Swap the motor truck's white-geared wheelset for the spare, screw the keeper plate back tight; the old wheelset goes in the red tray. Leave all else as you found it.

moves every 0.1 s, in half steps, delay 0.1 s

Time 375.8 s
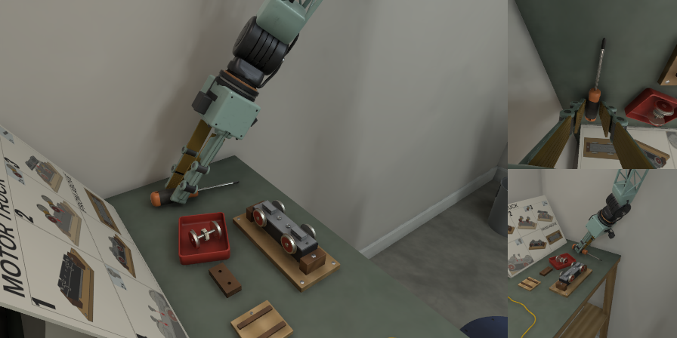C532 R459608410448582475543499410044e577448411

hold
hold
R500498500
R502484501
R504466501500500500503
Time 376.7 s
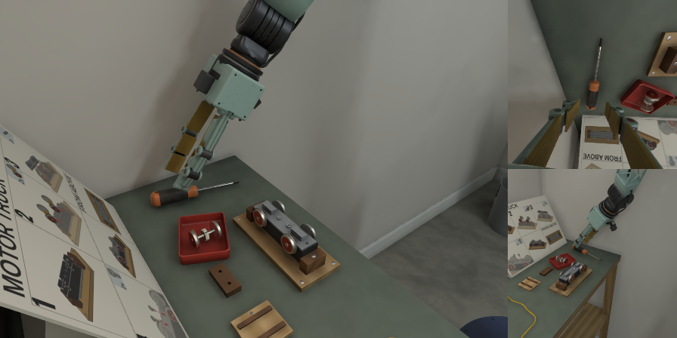C532 R462595410448582475542500409066e582441409

R565432477500498500500
R570438476501498498505
R566446475
R555456477
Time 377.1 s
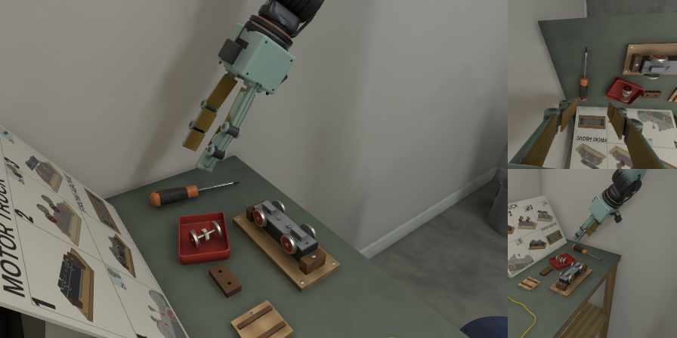C532 R476580405447582476543501410078e596426405

R540470484
R527482489
R512492496
hold
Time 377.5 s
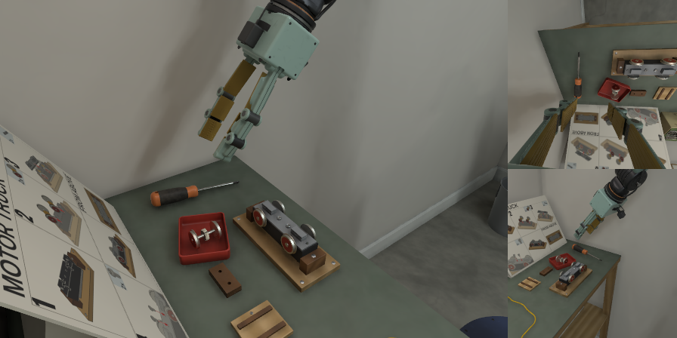C532 R483574402448582476543501410078e604418402

R500502500
hold
hold
hold
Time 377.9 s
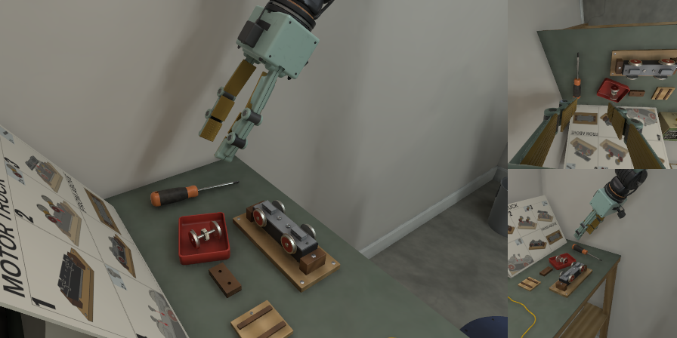C532 R484574402448582475543500410078e604418402

hold
hold
hold
hold
